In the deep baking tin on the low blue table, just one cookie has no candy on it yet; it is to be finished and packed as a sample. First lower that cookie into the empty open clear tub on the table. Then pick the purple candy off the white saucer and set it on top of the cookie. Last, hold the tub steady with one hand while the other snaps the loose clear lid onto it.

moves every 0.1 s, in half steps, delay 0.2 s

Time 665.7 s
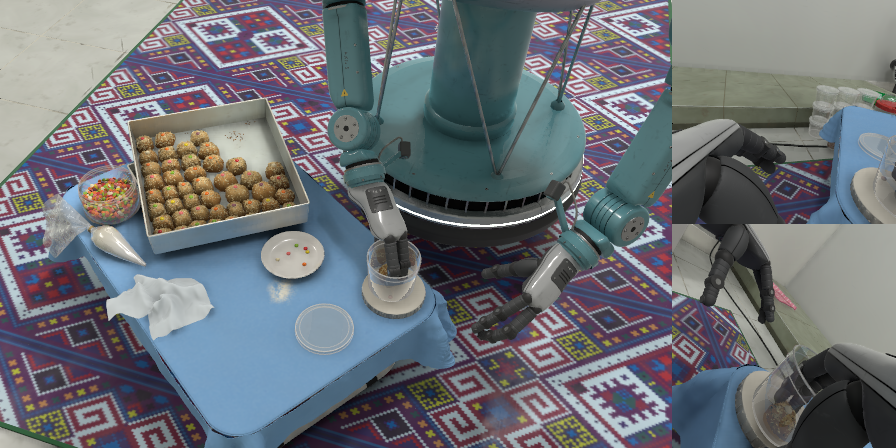C546 R525708427506597478529477407046t515517624i522577625m504577625e505613505 L561705408427566518524500597095t515508624i521398625m504398626e626613446

hold
Rt500506500i499495500m500494500
Rt500512500i499489500m500489500
Rt500512500i500488500m500488500
Rt500502500i500499500m500499500
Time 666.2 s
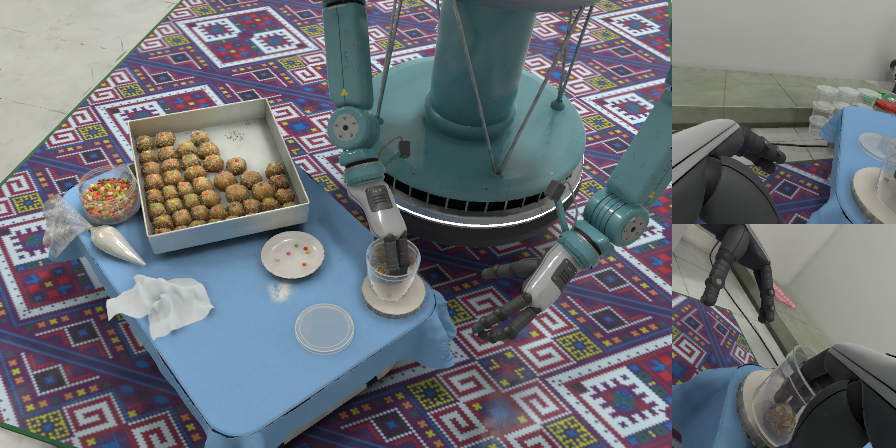C546 R525708427506597478529477407037t516521625i521573625m504573625e505613505 L561705408427566518524500597095t515508624i521398625m504398626e626613446

Rt500504498i500500499m500501499
Rt500505498
Rt500506499i500497500m500497500
R500500500i500496500
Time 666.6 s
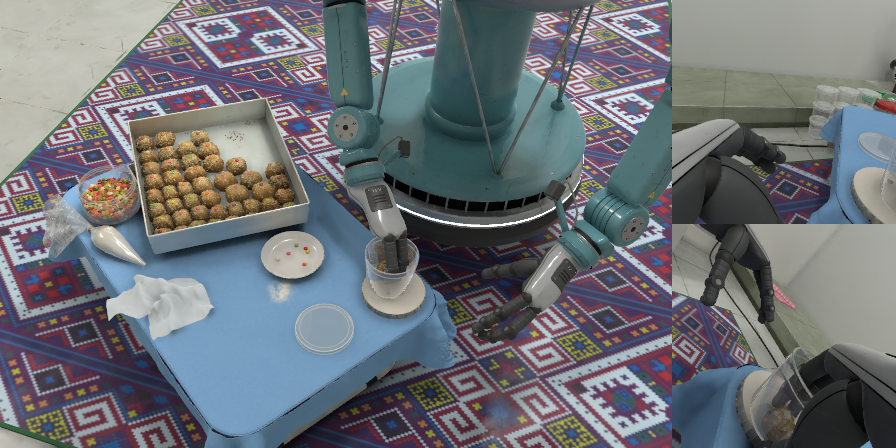C546 R525708427506597478529477407032t516524624i521571625m504571625e505613505 L561705408427566518524500597095t515508624i521398625m504398626e626613446

Rt500504500m501496500
hold
Rt500505499
hold
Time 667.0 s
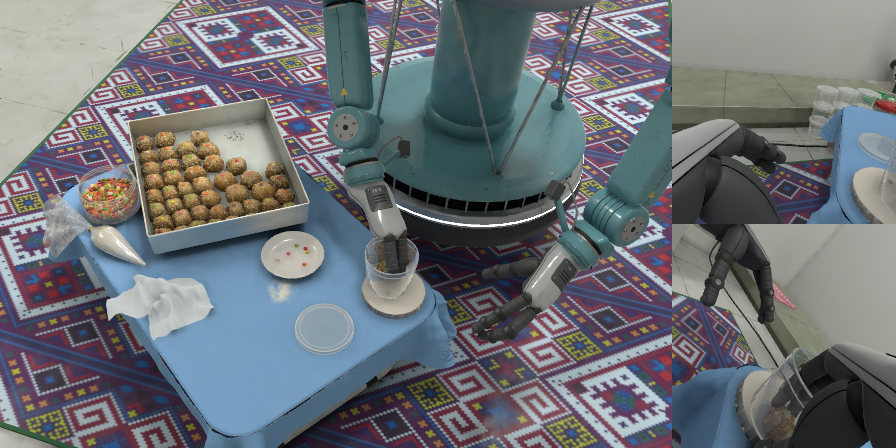C546 R525708427506597478529477407031t515524625i521570625m504570626e505613505 L561705408427566518524500597095t515508624i521398625m504398626e626613446

hold
hold
hold
hold
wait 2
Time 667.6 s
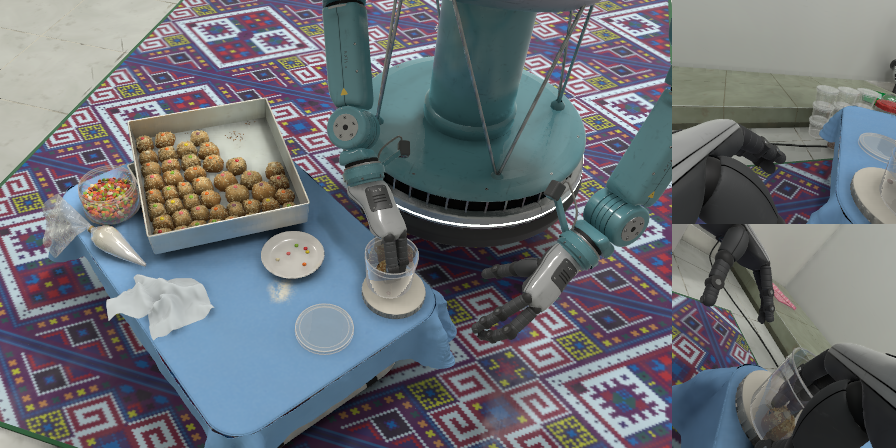C546 R525708427506597478529477407031t515524624i521570625m504570626e505613505 L561705408427566518524500597095t515508624i521398625m504398626e626613446

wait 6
R500500500
R500498500
R500496500
R500494500t501505499m500497499
R500494500
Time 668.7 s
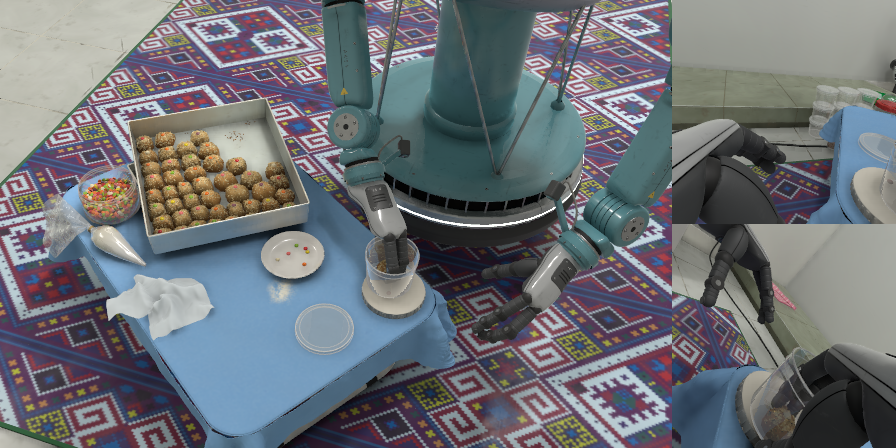C546 R525707427506597478529477407031t515524624i521570625m504570626e504613506 L561705408427566518524500597095t515508624i521398625m504398626e626613446

R500494500t501506499
hold
Ri499497499m500497499
hold
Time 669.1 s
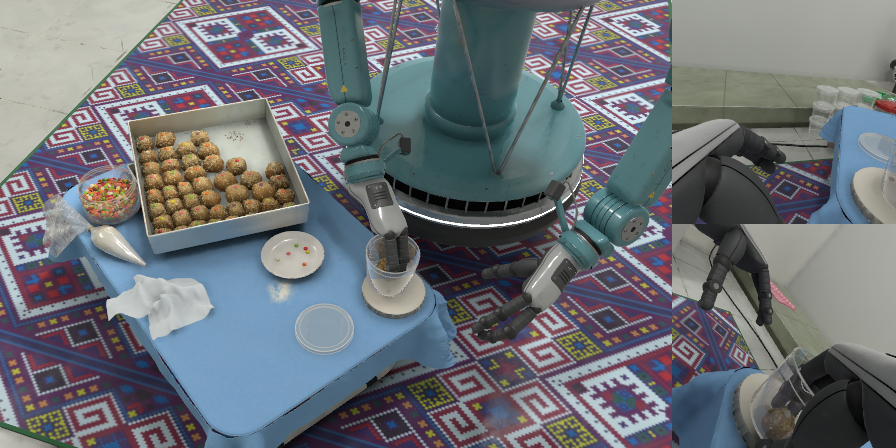C546 R525706427506597478529477407031t516524624i521570625m504570626e502613506 L561705408427566518524500597095t515508624i521398625m504398626e626613446

hold
hold
hold
hold
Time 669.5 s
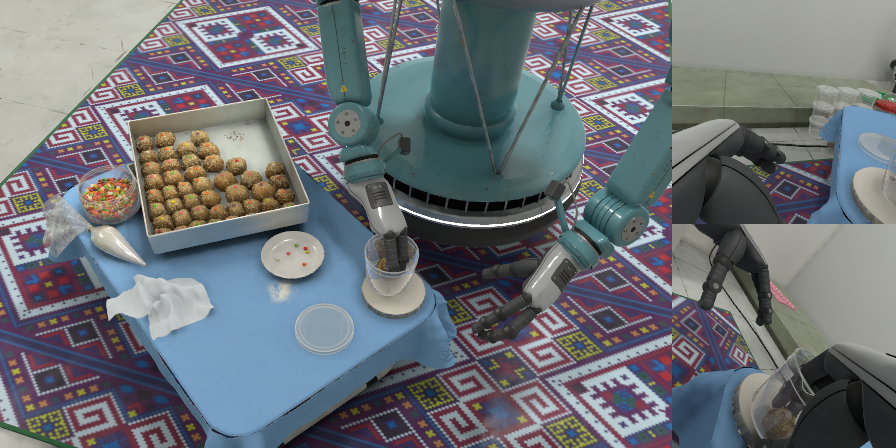C546 R525706427506597478529477407031t516524624i521570625m504570625e502613506 L561705408427566518524500597095t515508624i521398625m504398626e626613446

hold
hold
hold
Ri500497500
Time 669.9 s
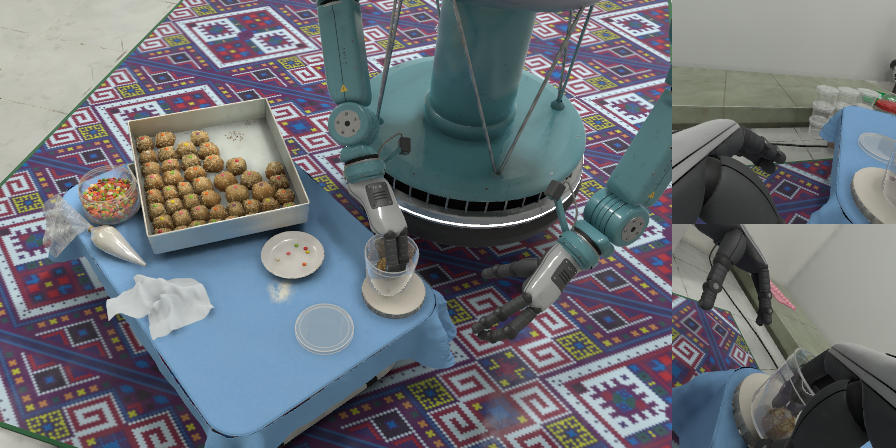C546 R525706427506597478529477407031t516524624i521570625m504570625e502613506 L561705408427566518524500597095t515508624i521398625m504398626e626613446

hold
hold
Rt500506499
Ri500497499
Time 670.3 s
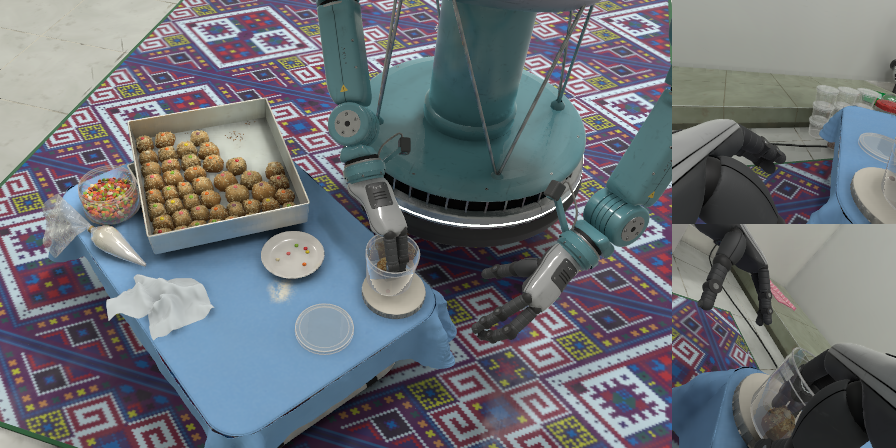C546 R525706427506597478529477407031t516524624i521570626m504570625e502613506 L561705408427566518524500597095t515508624i521398625m504398626e626613446

hold
hold
hold
hold
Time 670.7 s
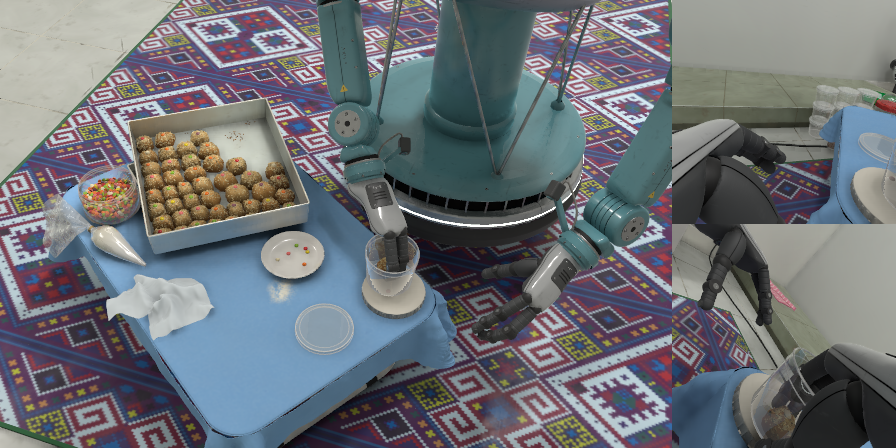C546 R525706427506597478529477407031t516524624i521570625m504570625e502613506 L561705408427566518524500597095t515508624i521398625m504398626e626613446

hold
hold
hold
hold
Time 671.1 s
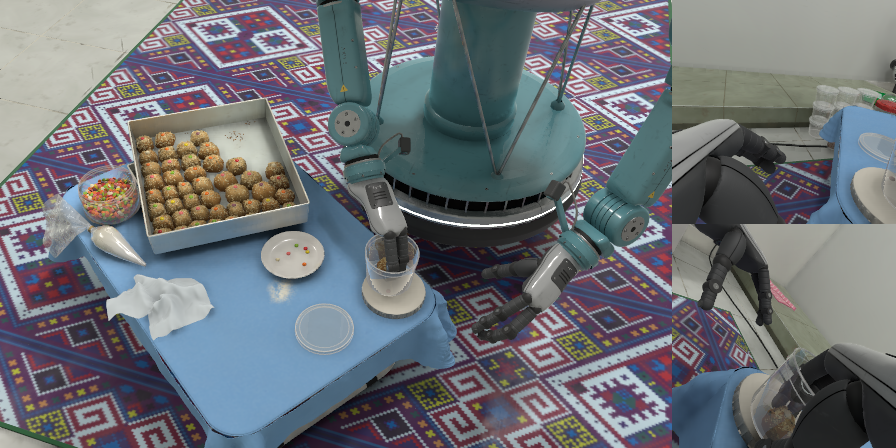C546 R525706427506597478529477407031t516524624i521570625m504570625e502613506 L561705408427566518524500597095t515508624i521398625m504398626e626613446

hold
hold
hold
hold
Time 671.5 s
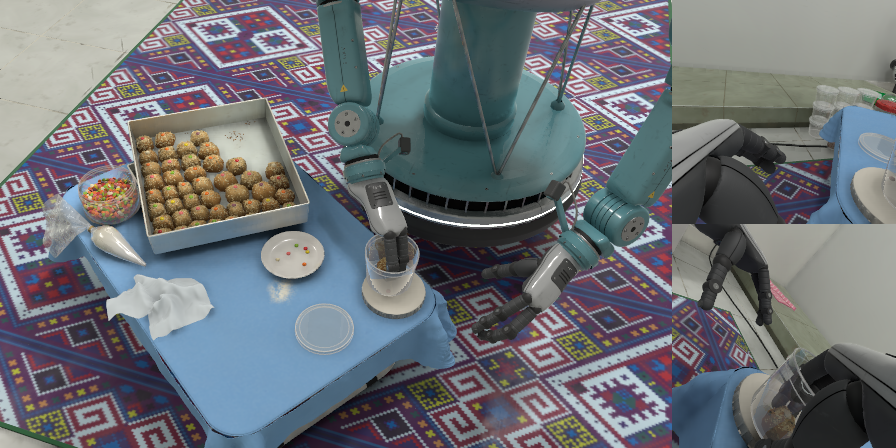C546 R525706427506597478529477407031t516524624i521570625m504570625e502613506 L561705408427566518524500597095t515508624i521398625m504398626e626613446

hold
hold
R500494500
R499490498500502503500
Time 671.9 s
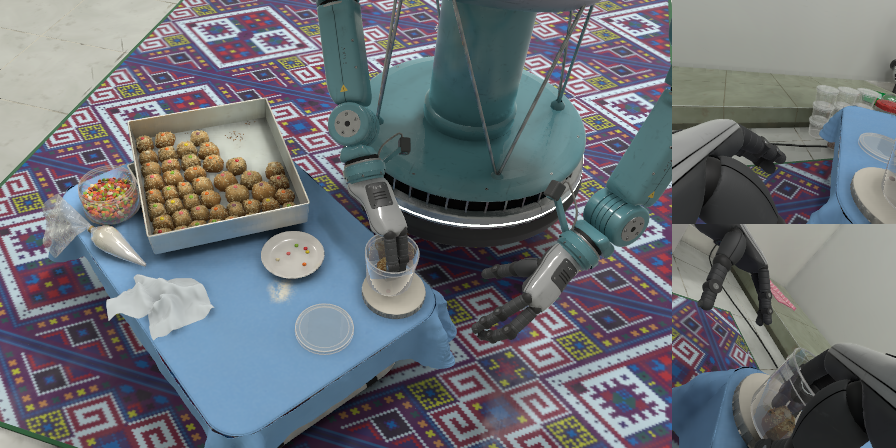C546 R525706427506597478529477407031t516524624i521570625m504570625e502613506 L561705408427566518524500597095t515508624i521398625m504398626e626613446

R499488498500506503500t499506499
R499490498501508502500
R496492498502510499500
R495492496502514499500t500506499
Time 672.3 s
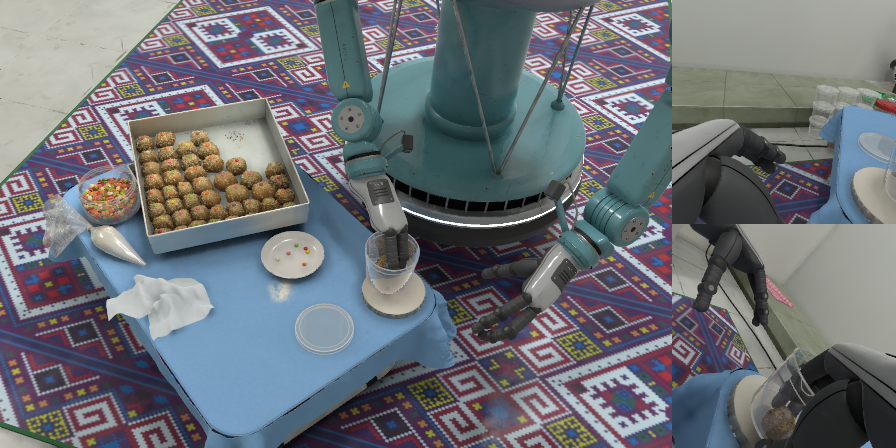C546 R525704427504597478526478406031t515524624i521570625m504570625e499613508 L561705408427566518524500597095t515508624i521398625m504398626e626613446

R495492496503518500500
R494492495504518502500
R492494493504520502500
R491494491506524501500
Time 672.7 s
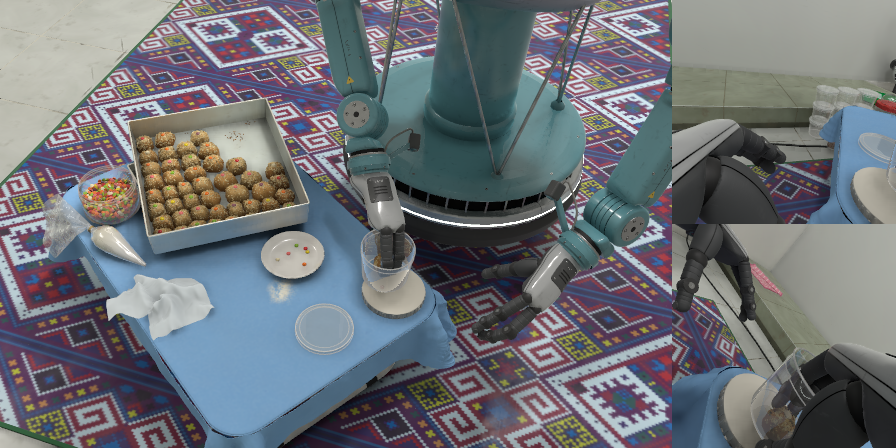C546 R524703426502598480515480403031t515524624i521570625m504570625e500612509 L561705408427566518524500597095t515508624i521398625m504398626e626613446

R494494492507528500500
R491492491507530500500t501506499
R490492490507530500500
R490494490507530500500e517500490
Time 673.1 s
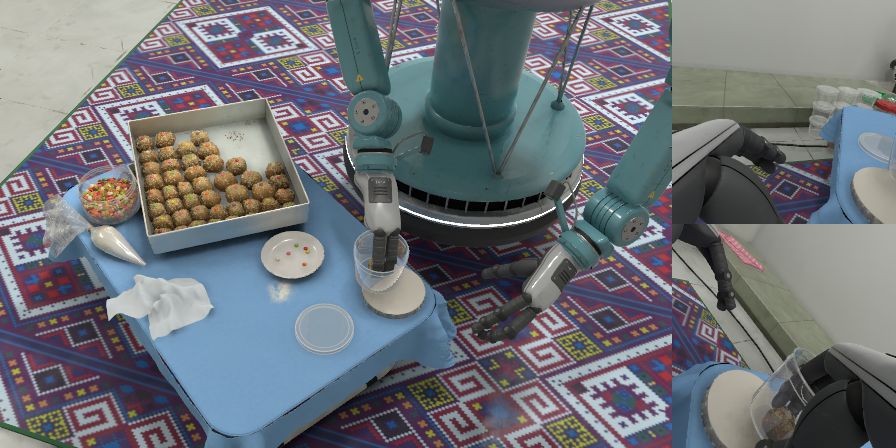C546 R522701424498599484495484401031t515524624i521570625m504570625e505612509 L561705408427566518524500597095t515508624i521398625m504398626e626613446

R489494488509532499500e508502484
R491492487509532499500t500506499e506504481
R491494487509532499500e505504479
R488494487509532499500e502504476
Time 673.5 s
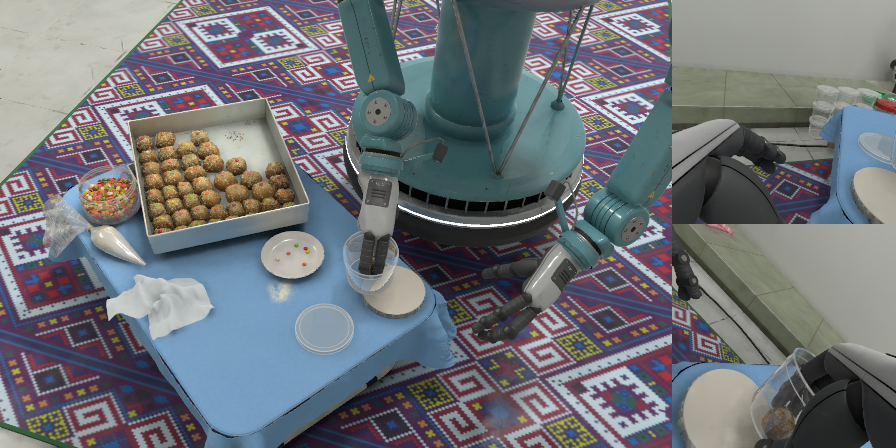C546 R520700423497600491473491404031t516524624i521570625m504570625e508612506 L561705408427566518524500597095t515508624i521398625m504398626e626613446

R488494487509532496500e501504474
R489494485509532496500e500504473
R489494485509530496500e499504471
R487494485508530494500e498504470
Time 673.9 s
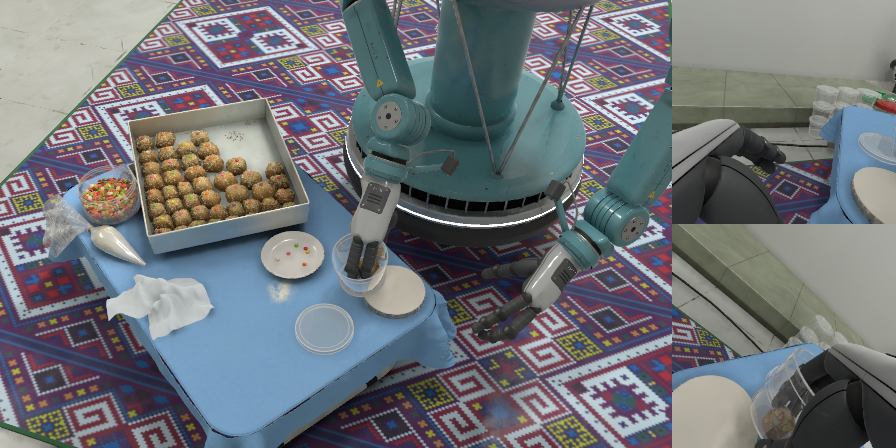C546 R517699420498600499451498413031t516524624i521570625m504570625e508613501 L561705408427566518524500597095t515508624i521398625m504398626e626613446

R487494485510532493500e496502468
R488496487510532493500e495502466
R487496485508532494500e492502466
R487496485507530492500e492502466
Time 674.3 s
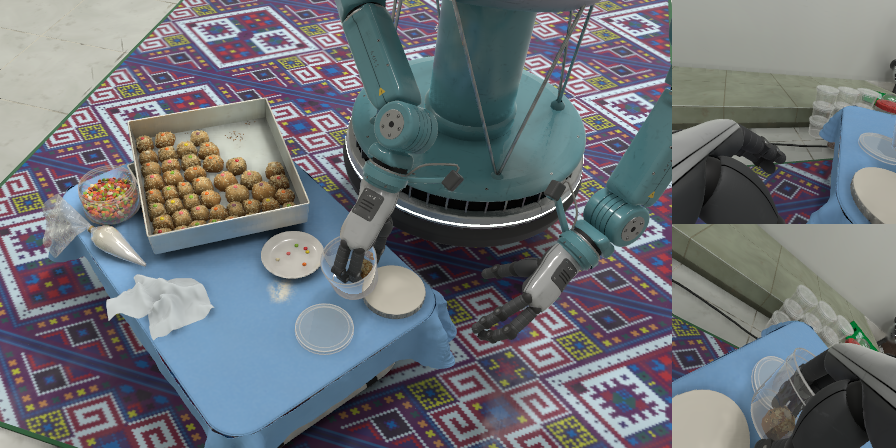C546 R515698417503600505432506427031t516524624i521570625m504570625e507614494 L561705408427566518524500597095t515508624i521398625m504398626e626613446

R485494483507530490500m500496499e490500465
R484494485507532490500e488500464
R484496485507532490500e487500465
R484496485507532490500m500497499e487498465
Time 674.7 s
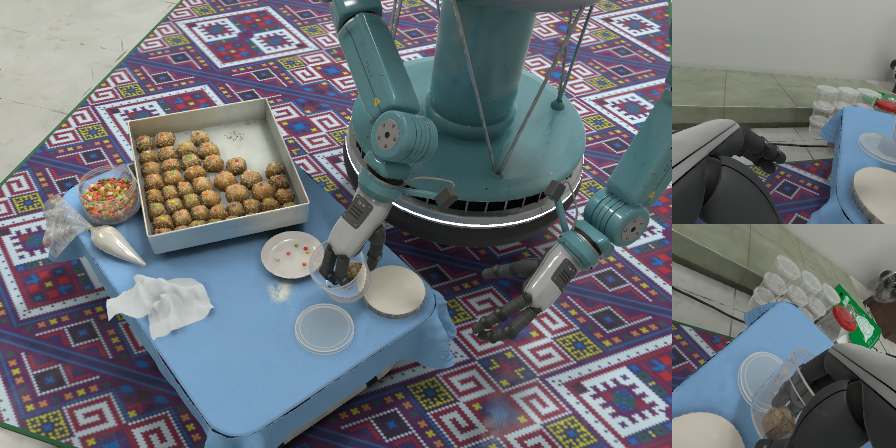C546 R512697414511599508418514445030t516524624i521570625m504570625e505614487 L561705408427566518524500597095t515508624i521398625m504398626e626613446

R483494483506530491500e484498465
R483496483505530489500e482496466
R483496483505532489500e482496469
R481496484503532488500e480496470
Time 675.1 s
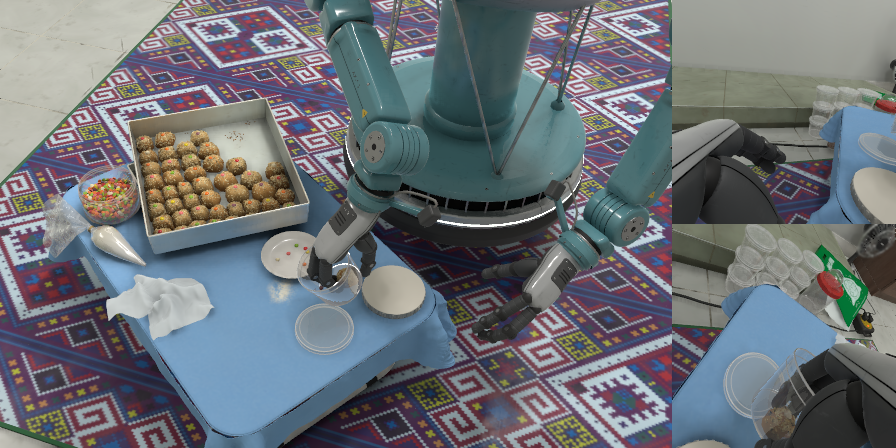C546 R509696411521597509409523465030t516524624i521569625m504570625e502614480 L561705408427566518524500597095t515508624i521398625m504398626e626613446

R481496484503532488500e480494473
R481496484503532488500e487494475
R481496484502532486500
R481498484501530487500
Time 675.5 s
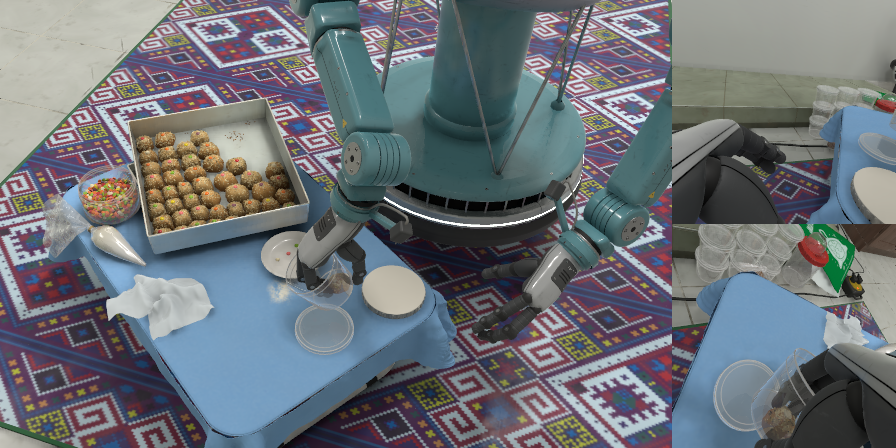C546 R505695407531595505406532489030t516524624i521569625m504570625e498612474 L561705408427566518524500597095t515508624i521398625m504398626e626613446

R479496485499530488500
R479498485499532488500
R479498485498532487500
R479498485498530487500
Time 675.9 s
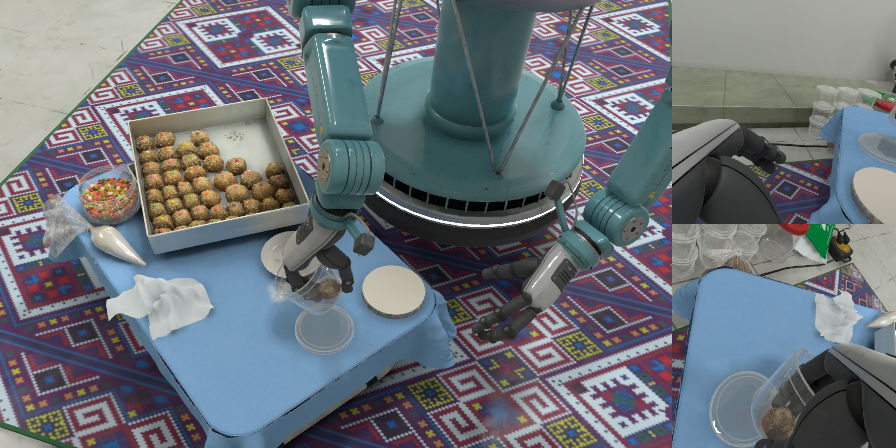C546 R501694404540591496409541510030t516524624i521569625m504570625e498612470 L561705408427566518524500597095t515508624i521398625m504398626e626613446

R478496487498530487500
R477498485495532486500
R476498488495532486500t499506499
R476498488495532486500
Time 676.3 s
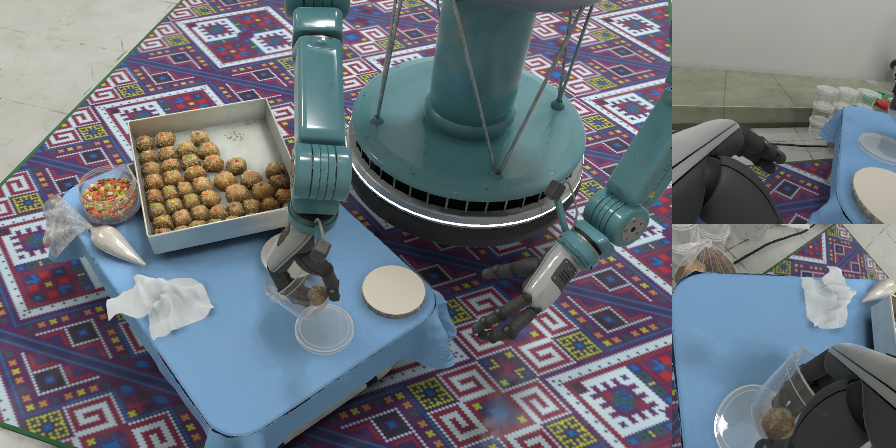C546 R497694400547587484418550529030t516524624i521569625m504570625e497611468 L561705408427566518524500597095t515508624i521398625m504398626e626613446

R476498488493532488500
R476500488492532489500t500506499e483498500
R477500489492530489500m501496499e472498503
R475500489492530489500e471500504
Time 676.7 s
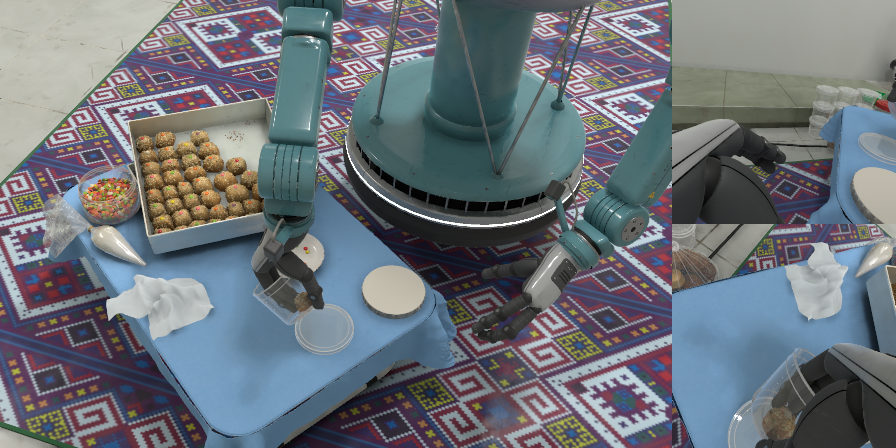C546 R492693397550581469432559544030t515524624i521569625m504570625e495611468 L561705408427566518524500597095t515508624i521398625m504398626e626613446

R476500491490532490500e474502509
R474500492490532490500e475500511
R476498491490532490500e478500511
R476500491489532491500e487502512
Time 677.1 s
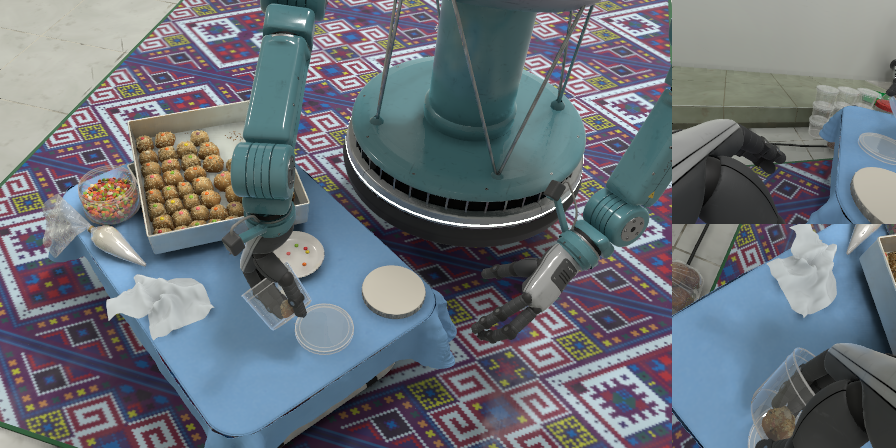C546 R487693394547574452449567553030t515524624i521569625m504570625e489611469 L561705408427566518524500597095t515508624i521398625m504398626e626613446

R477500492489532491500t501506499
R475500493487530492500
R478502494487530492500
R476502495485532493500
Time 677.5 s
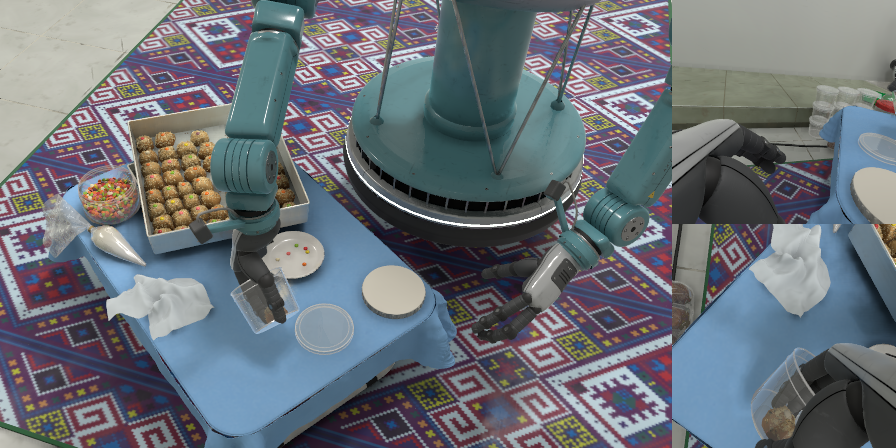C546 R481692392539566436466575557030t516524624i521569625m504570625e487611472 L561705408427566518524500597095t515508624i521398625m504398626e626613446

R476502495485532493500
R476502495486532495500
R478502494485532496500
R479502495485532496500
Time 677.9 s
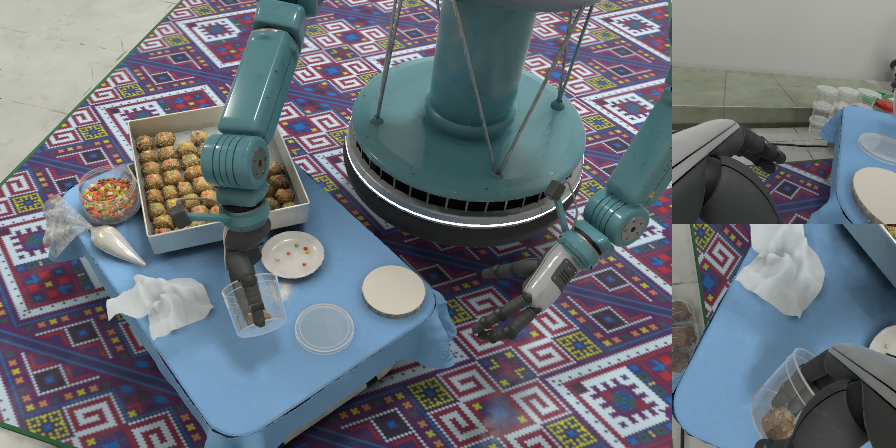C546 R476693390525558422483582555030t516524624i521569625m504570625e489612475 L561705408427566518524500597095t515508624i521398625m504398626e626613446

R479502498486532498500
R478502497484532499500
R479504495483530500500
R480504497486530501500
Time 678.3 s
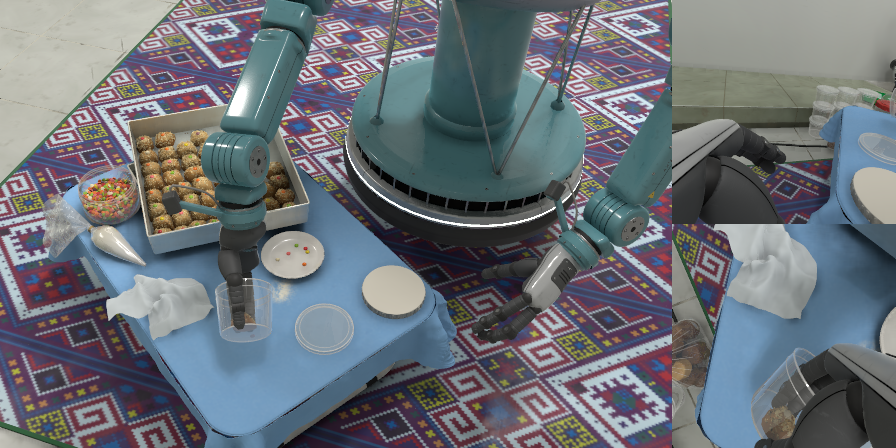C546 R470693388506548412497588548030t516524624i521569625m504570625e493613477 L561705408427566518524500597095t515508624i521398625m504398626e626613446

R483504497487528502500
R486504498487526502500e508500501
R486506498488522501500e498500501
R489506498491520501500e497500500
